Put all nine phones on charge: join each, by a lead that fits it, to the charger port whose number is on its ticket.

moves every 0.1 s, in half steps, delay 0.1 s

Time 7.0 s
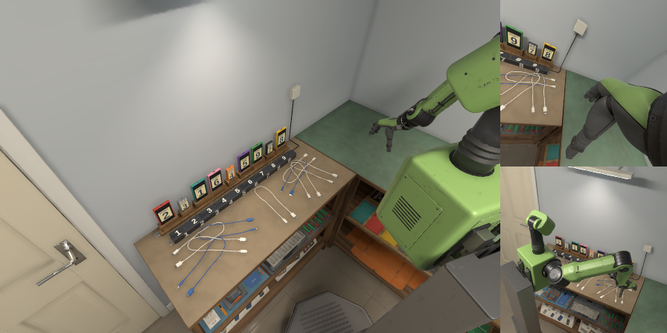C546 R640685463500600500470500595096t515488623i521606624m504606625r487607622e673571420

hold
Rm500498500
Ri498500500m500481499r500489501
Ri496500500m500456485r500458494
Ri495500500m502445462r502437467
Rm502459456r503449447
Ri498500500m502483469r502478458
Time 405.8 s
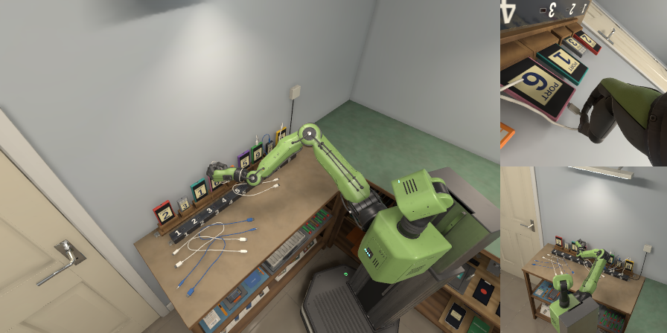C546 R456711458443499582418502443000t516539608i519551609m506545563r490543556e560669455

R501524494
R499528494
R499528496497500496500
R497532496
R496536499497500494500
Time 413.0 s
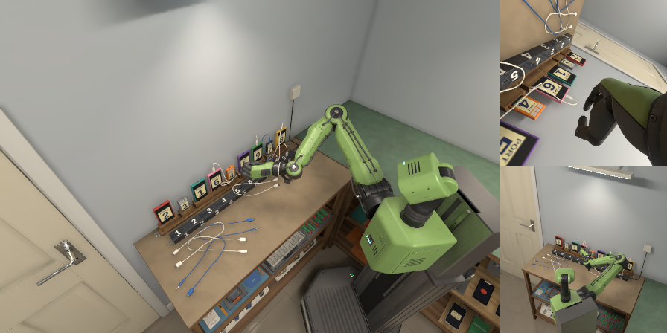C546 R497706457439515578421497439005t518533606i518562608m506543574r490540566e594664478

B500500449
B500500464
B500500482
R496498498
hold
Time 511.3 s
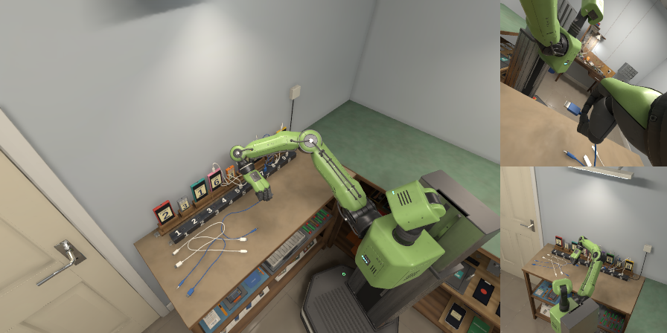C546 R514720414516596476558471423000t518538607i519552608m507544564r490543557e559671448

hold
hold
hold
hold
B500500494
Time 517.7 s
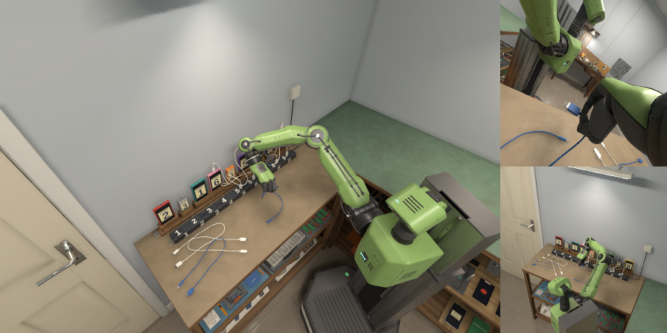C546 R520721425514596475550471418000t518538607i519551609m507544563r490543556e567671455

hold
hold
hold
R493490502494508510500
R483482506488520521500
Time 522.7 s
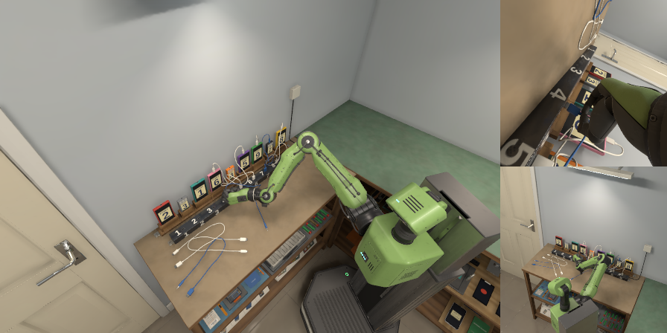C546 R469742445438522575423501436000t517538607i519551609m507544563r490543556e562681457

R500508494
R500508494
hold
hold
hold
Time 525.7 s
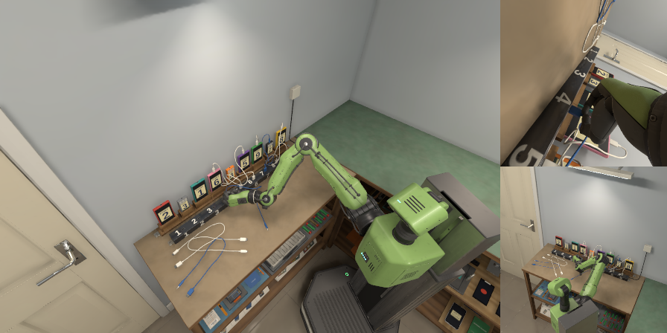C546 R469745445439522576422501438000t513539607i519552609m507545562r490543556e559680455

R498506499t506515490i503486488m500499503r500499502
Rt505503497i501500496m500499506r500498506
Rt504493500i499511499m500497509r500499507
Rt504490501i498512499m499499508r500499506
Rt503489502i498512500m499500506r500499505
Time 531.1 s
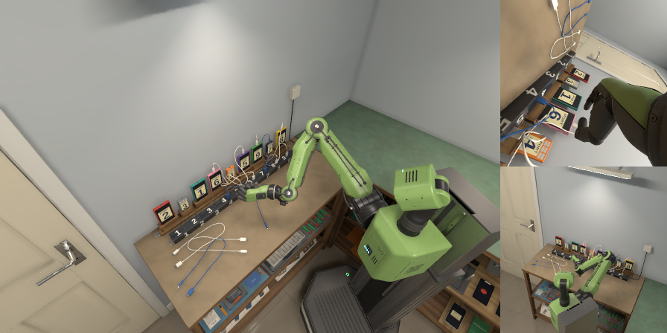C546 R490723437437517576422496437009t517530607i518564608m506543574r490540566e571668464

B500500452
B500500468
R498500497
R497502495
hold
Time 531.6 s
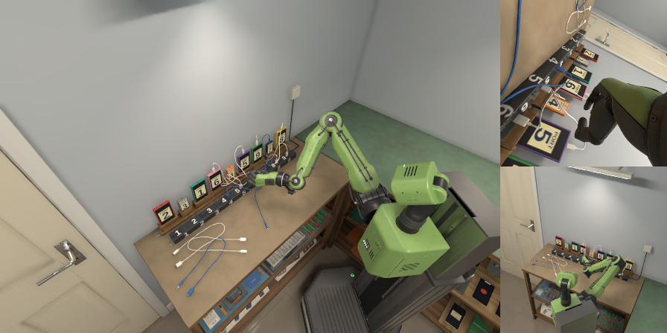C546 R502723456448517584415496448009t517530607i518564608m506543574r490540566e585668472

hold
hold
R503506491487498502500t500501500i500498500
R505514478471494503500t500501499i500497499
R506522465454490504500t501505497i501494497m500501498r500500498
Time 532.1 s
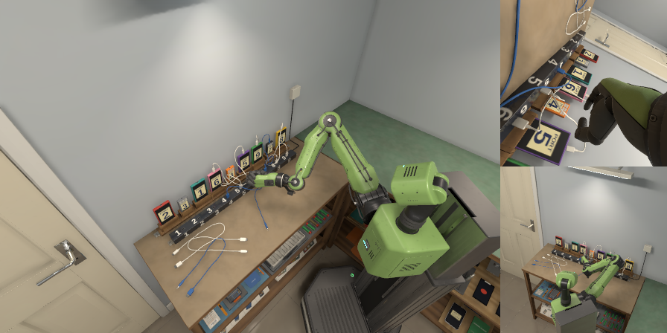C546 R501724455447519583415494447008t517530607i518564608m506543574r490540566e585668472

R505526456445488503500t500501499i500498499m500501500r500500499
R499530451441486501500t501504499i501496499m500500499r500500498
R492530448438482497500t500499502i500502502m500500502r500500501
R485532448441480493500
R483532449442478488500
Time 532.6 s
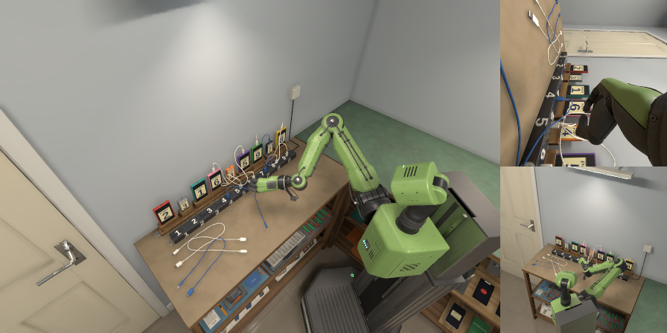C546 R501732443439553559421468447002t518534605i519559607m506543573r490540565e590675477

R480532451446476483500
R482528454449474481500
R488524460454474478500
R494520466457476475500
R499518469461478470500
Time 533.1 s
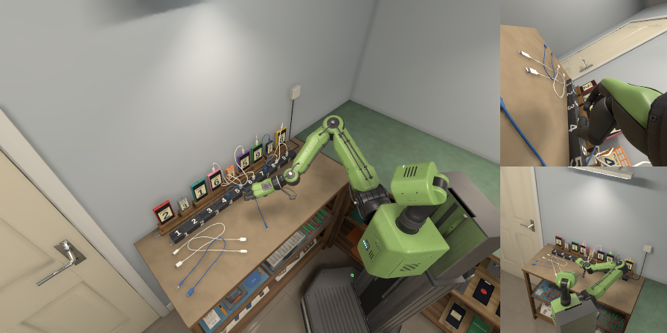C546 R497740429442580515426455450005t518532607i518562608m506544574r490540566e592678479

R505516475464478466500
R512512478466480463500
R518510483466484460500
R526512488469486453500
R531514492470490448500
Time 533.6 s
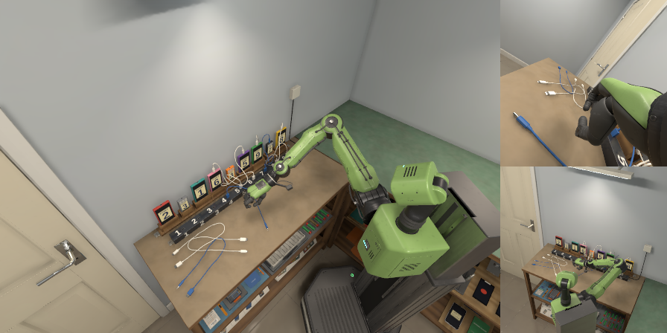C546 R501745422473593476421464451005t518532607i518562608m506544574r490540566e588673476

R534520494476496442500
R536528493482502443500
R532534491490504452500
R527536490495506467500
R514524493498504482500
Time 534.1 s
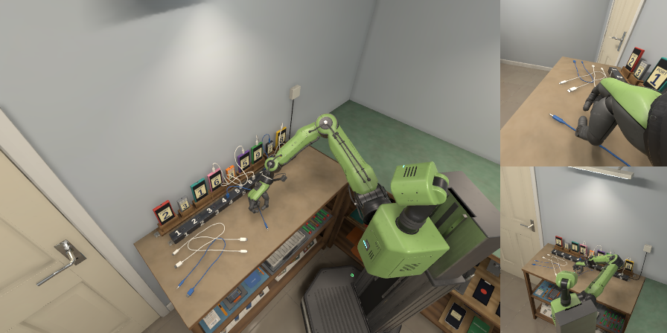C546 R510751419513591460412492454005t518532607i518562608m506544574r490540566e581669471

hold
R500500500
hold
hold
hold
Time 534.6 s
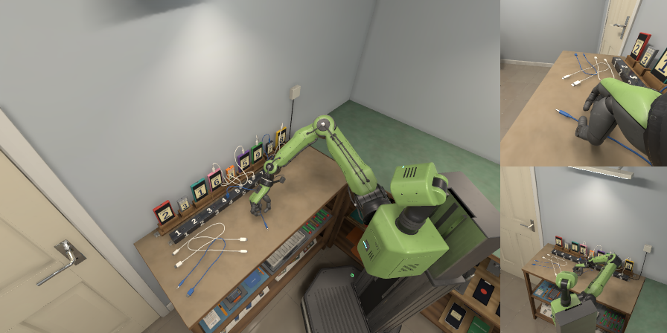C546 R512754419520589458411499455005t518532607i518562608m506544574r490540566e579670469

hold
R500500500
R501500502
hold
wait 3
R504516481502512499500
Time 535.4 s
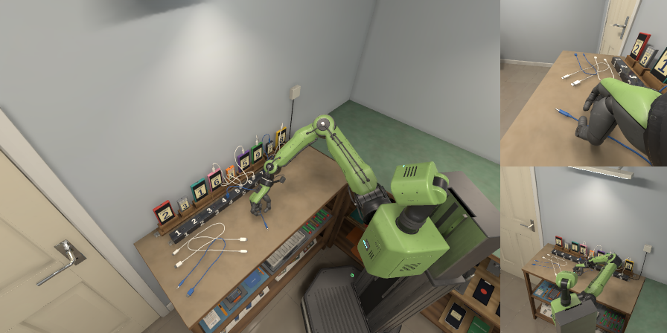C546 R512754419520589458411499455005t518532607i518562608m506544574r490540566e579670470

R509530466502524499500
R512532463507522500500
R510526475512512504500
R506520484513504506500
R503516491512504504500
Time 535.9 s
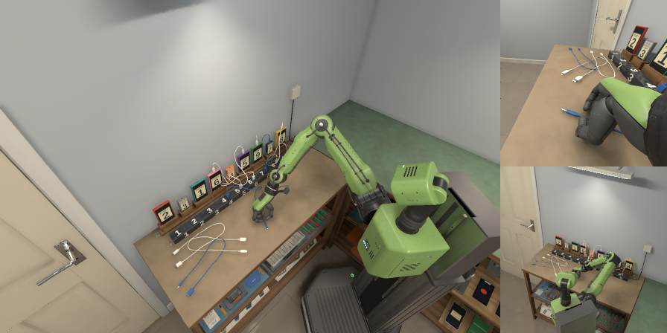C546 R514760412513591462405500468005t518532607i518562608m506544574r490540566e577668468

R502512496508502502500
R501508497506502501500
hold
R500502500
Ri499500500
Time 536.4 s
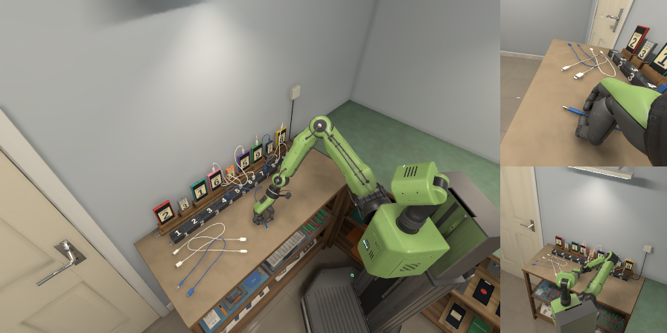C546 R514762412511594467405500469005t518532606i518562608m506544574r490540566e575667465

Rt500505500i500495500
hold
Ri501495500
Ri501495500
Ri500495500
Rt499497500i500495500
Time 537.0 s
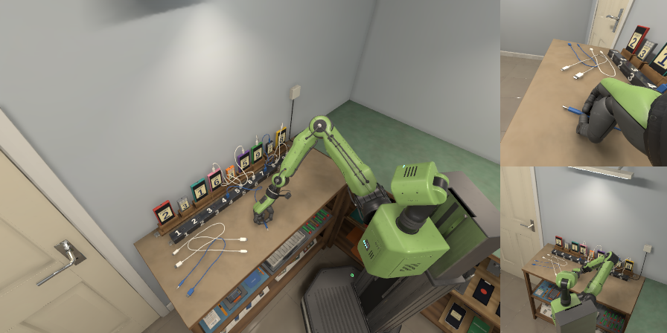C546 R514762412511594467405500469000t518537606i519555608m506544574r490540566e575667465

Rt500501498i501497498m500500499
Rm500500498r500500499
Rt500504498i500497498m500500498r500500498
Rt500503499m500500498
R500496500m500500498r500501498
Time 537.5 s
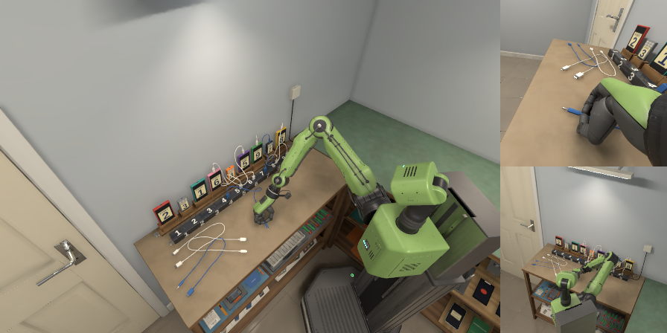C546 R514763412511594466405500469000t518537605i519553607m506544572r490540564e575667465

R500492500494498499500m500500498r500501498
R500482500489496498500t500503499m500500498
R498472501485496495500
R498464501485494495500i501497499m500500499r500500499
R500462500485494495500t501504498i501496498m500500499r500500498
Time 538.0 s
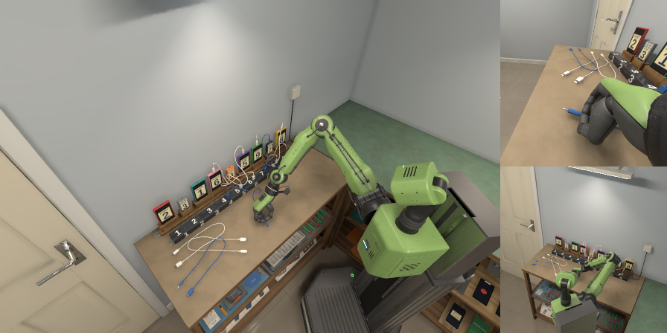C546 R514758412514590460406500467000t517537606i519552607m506544570r490541562e577668467

R500470500489496495500t501505498i501495498m500500498
Rt501506497i501495497m500500498r500500498
Rt501507497i501494497m500500498
Rt501508497i501493496m500501498r500501498
Rt501508496m500501498
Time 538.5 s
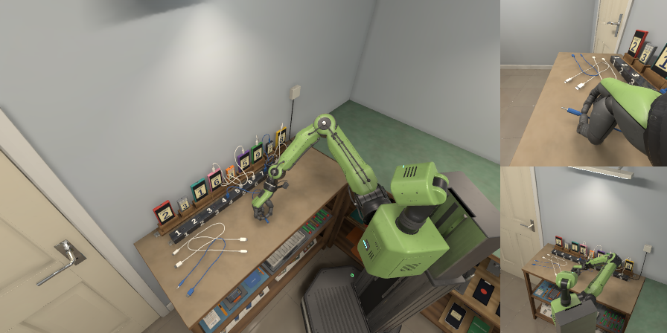C546 R514753411517587455406500465000t518537606i520552608m506544567r490541560e580668469

Rt501509496i501491495m500501498r500501498
hold
Rt501510495i501490494m500500498r500501498
hold
hold
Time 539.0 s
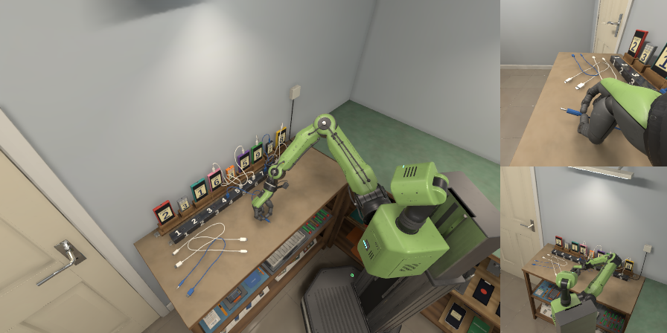C546 R514754412517587455406500465000t516538606i521552609m506545564r490543556e579668469

hold
hold
R490488507502496513500
R478476514505492530500
R464464526511490546500
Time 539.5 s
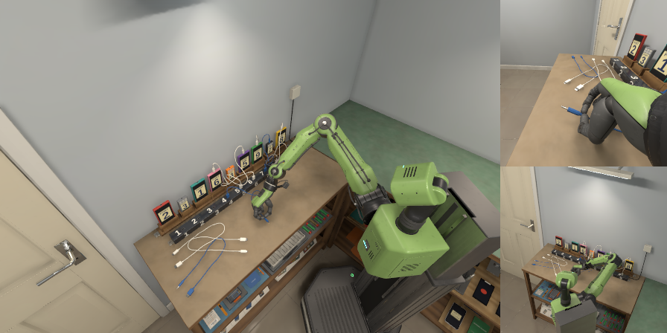C546 R512751413510589456408492462000t516538606i520552609m506545564r490543556e582669471

R457458533516490557500
R452452536521492561500t503513493i502487491m500500499
R451450539525496560500t503515491i502485489
R451448542530502557500t504517490i503484488
R452448544535506556500t504518489i504483487
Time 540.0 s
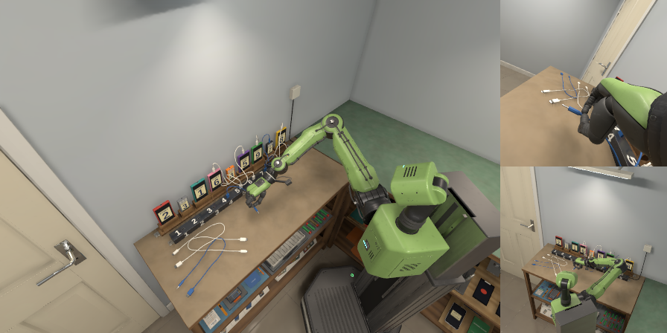C546 R500741422470591471422459453000t516538606i519552609m507545563r490543556e590675477

R456448546538512551500t504517490i504484488
R461446550542516549500t504519488i504482486
R466442554546518544500t504517489i504483487
R471442557548520540500t503513492i503487490m500501499r500500499
R476440561551522534500t503511494i503489492
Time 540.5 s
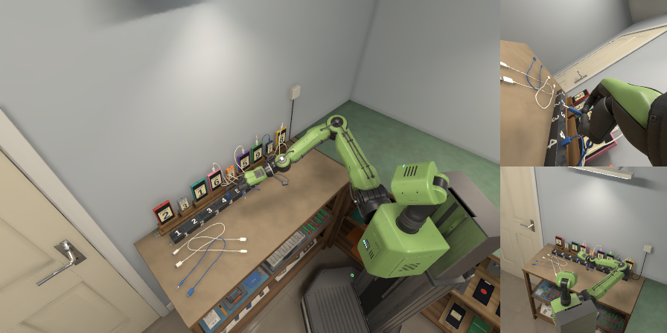C546 R488726436433573508436448443000t516539606i519552609m507545563r490543556e596679480

R480438564553524530500i503488491
R482436564557524525500i503489492
R483438566558522519500t503513493i503487491m500499501
R481444570561520513500t503511494i503489492
R478458572561518505500
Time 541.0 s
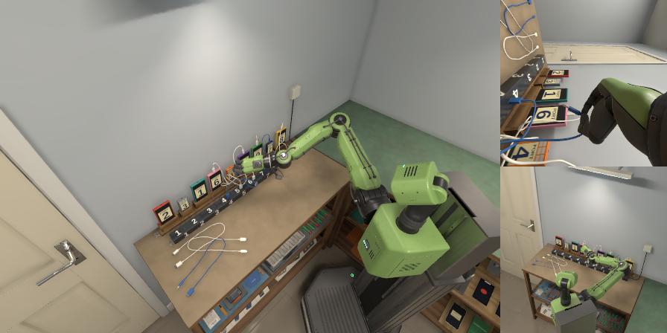C546 R482708457426539555433467433000t516539607i519552609m507545562r490543555e597674479

R466500572551514490500
R454542568536512479500
R456560550518508476500
R468554528507504481500t503513493i503487491
R486532512t503515491i503485489
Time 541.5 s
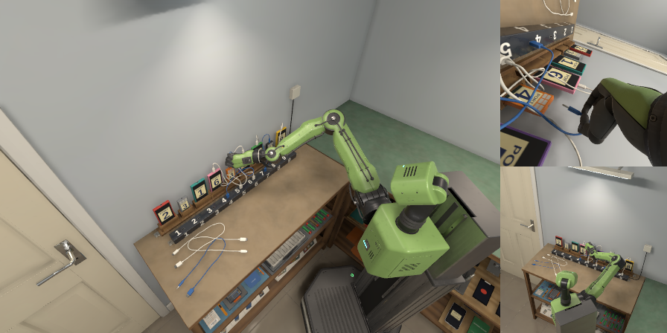C546 R474713472435530570426495433000t516539607i519552609m507545563r490543555e588666472

Rt503514492i503486490
R500504500t503511494i503489492
R500502500500500500500i502489492
hold
hold
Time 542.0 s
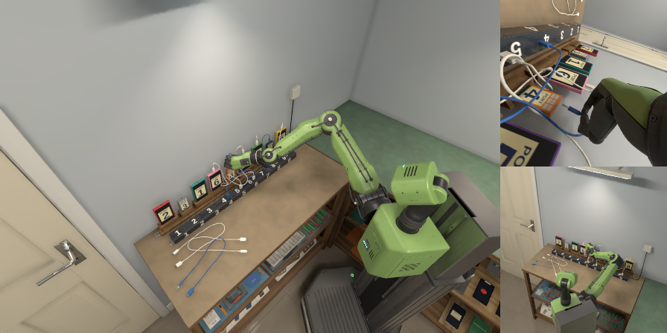C546 R473716473436531571425498434000t516539607i519552609m507545563r490543555e584665470

hold
R498500497513504501500
R497502495524508501500
R495506496520508501500
R496506501
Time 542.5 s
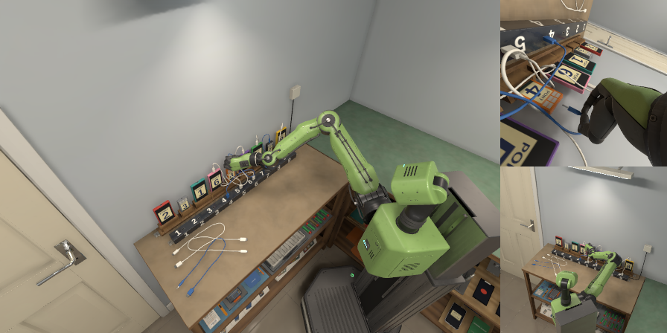C546 R472716472439523576423504437000t516539607i519552609m507545563r490543555e580662466

R498504504502502499500
hold
hold
R500500500
hold
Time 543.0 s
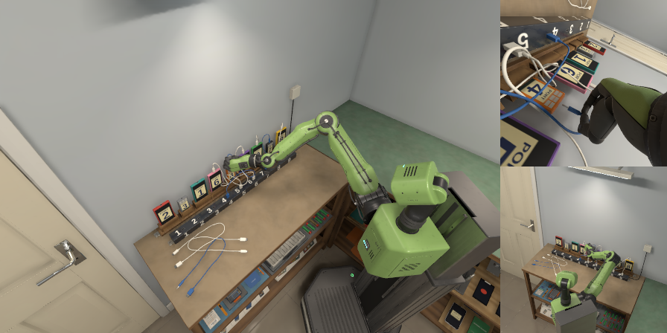C546 R472717473440522577422505437000t516539607i519552609m507545563r490543555e579662466

hold
R499504498500502500500
R497508499503502501500
R497510499
R500510500502502499500
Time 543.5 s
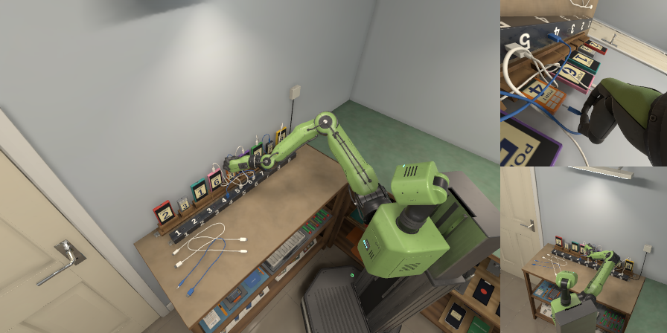C546 R472718473441522578421506438000t516539607i519552609m507545563r490543555e578662465

R504508499
R508508497
R506508498
Rt503513493i503487491
R500508500t503515491i503485489
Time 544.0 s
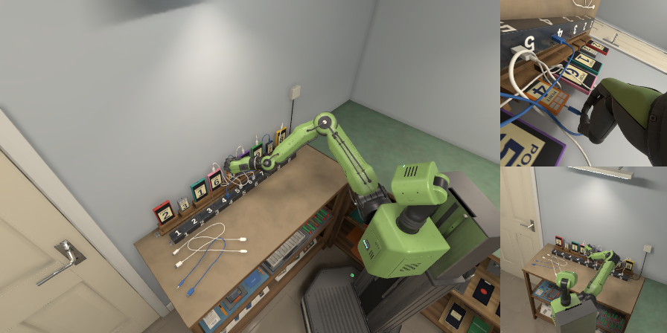C546 R473719473442522578421506439000t517539607i519552609m507545563r490543555e578663465

Rt504517489i504483487
Rt504519487i505482485
R502506499t504521486i505480484
Rt504522485i505479483
hold
Ri505479482
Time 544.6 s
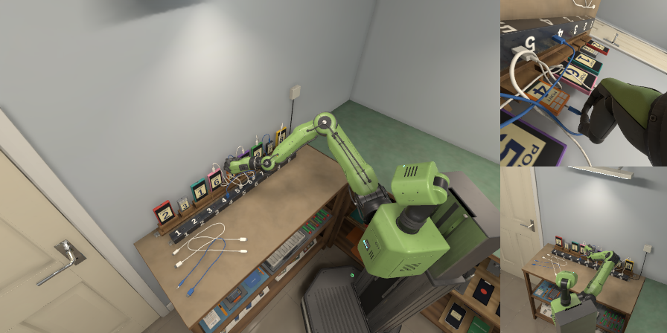C546 R473720473442522578421506439000t516539607i519553609m507545563r490543555e578663465

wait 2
R502510499499500498500
R503516501
R503518501501500497500
R502520499
R502524499499500496500
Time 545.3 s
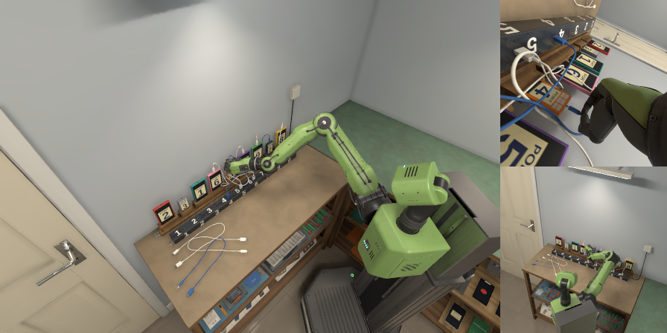C546 R473720473442522579420507440000t516539607i519553609m507545563r490543555e577663465

R502528499
R503530501
R502532499498500494500
R500528500
R503532501498500494500
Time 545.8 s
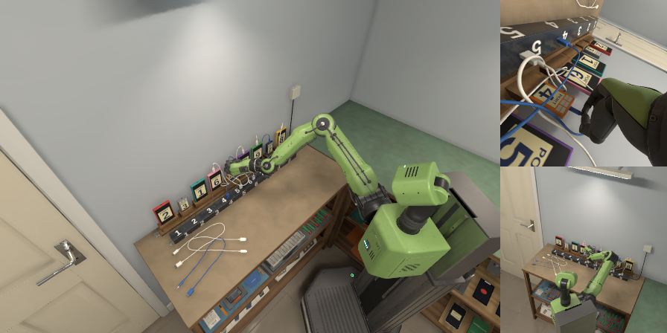C546 R473723473443522579420507441000t514539607i519553610m507545563r490543555e576663464

R500536500
R500540500
R494506506499500498500
hold
hold
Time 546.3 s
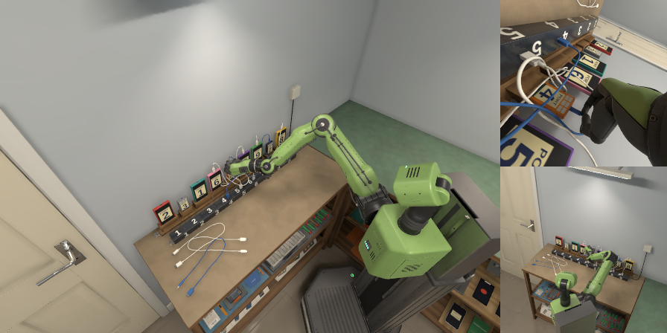C546 R472723474444522580419507441000t514540607i519553610m507545563r490543555e575663463

hold
hold
hold
R501514502
R502520499
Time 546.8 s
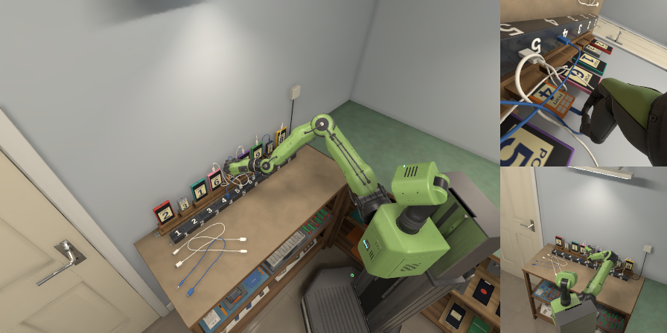C546 R473723474444522580419507442000t514540607i519553610m507545563r490543555e575663463

R500520500499500496500
hold
R499514503
R499510503499498498500i505478482
R499508503t506515490i504485487m500500502r500499503
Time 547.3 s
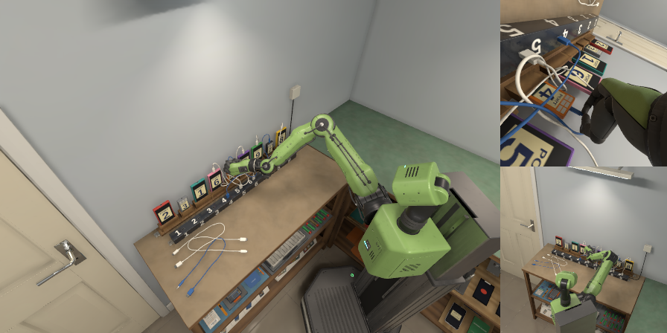C546 R473723473444522580419507441000t513540607i519553610m507545563r490543555e575663463

Rt505502497i501499495m500499507r500497506
Rt504492500i499509498r500498506
Rt504490501i499511499m500499508r500498507
Rt502489502i499511501r500500506
Rt500495501i499508501r500500504
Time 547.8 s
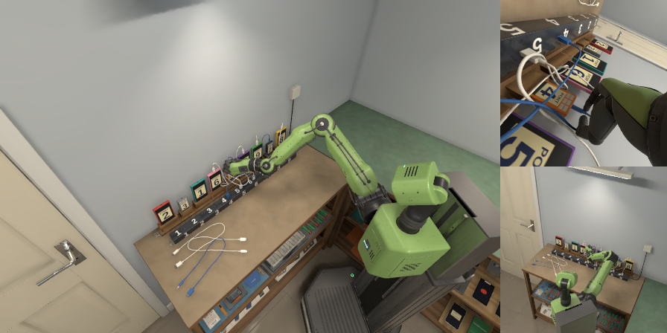C546 R473723474444522580419507441005t518532606i518561607m507543571r490540564e575663464

Rt500499500i500503500m500500502
R502500499i500499500
R507498493i500497500
R513498487
R525494476499498503500
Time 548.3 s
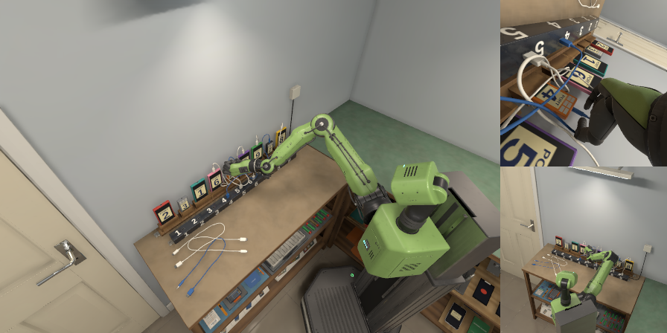C546 R473724473444522580420507441009t518529607i518565608m507543574r490540566e575663464

R538492468501498504500
R551480462501498509500
R559470459503500512500
R560458460504500514500
R555456464507502514500
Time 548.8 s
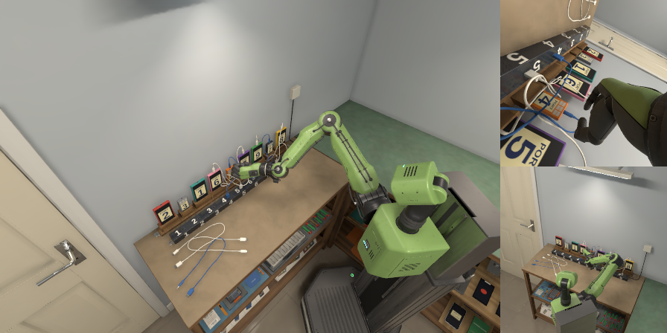C546 R485719464441518579420502440009t518530607i518564608m507543574r490540566e584665470

R533468478
hold
R500498500500500500500
R500500500
hold
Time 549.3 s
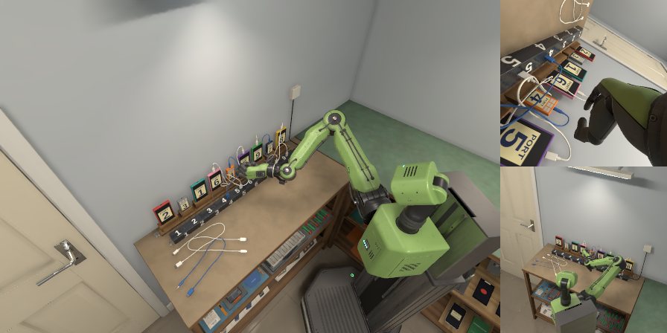C546 R491714460441512580420499440009t518530607i518564608m507543574r490540566e590668474

hold
hold
R499500498
R499500498
hold
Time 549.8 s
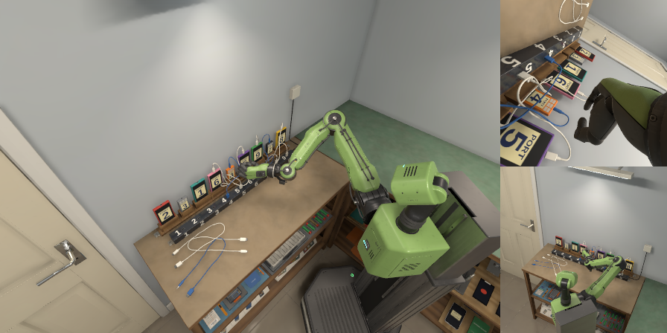C546 R491714460441512580420499440009t518530607i518564608m507543574r490540566e589668473

R499498498
hold
hold
R500498500
R500490500e500490500
R500480500e499478498
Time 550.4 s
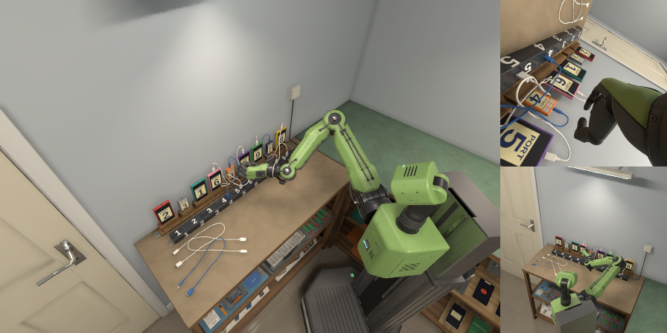C546 R490713460441512580420499440009t518530607i518564608m507543574r490540566e589667473

R501466497e499466498
R501458497e500460500
R500448500e504456502
R500440500e507454503
R500442500e504454502
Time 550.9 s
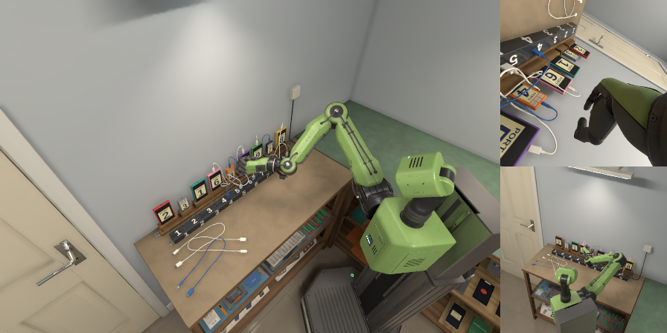C546 R490702460441512580420499440009t518530607i518564608m507543574r490540566e590656473

R502446499e503454501
R502452499e500454500
R502450499e500452500
R500450500e500452500
R500450500e500452500
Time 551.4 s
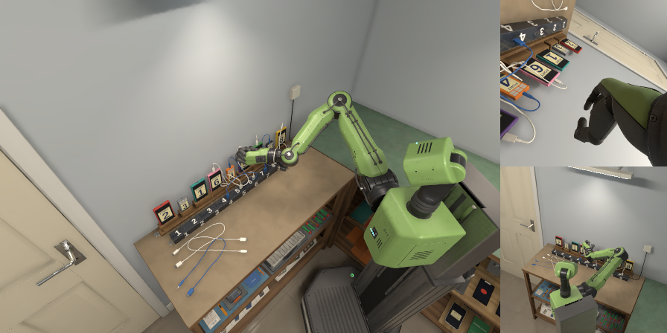C546 R490690460440512580420499440009t518530607i518564608m507543574r490540566e590646474

R500450500e500452500
R501450497e500452500
R501450497e500452500
R500450500e500452500
R500450500e500454500
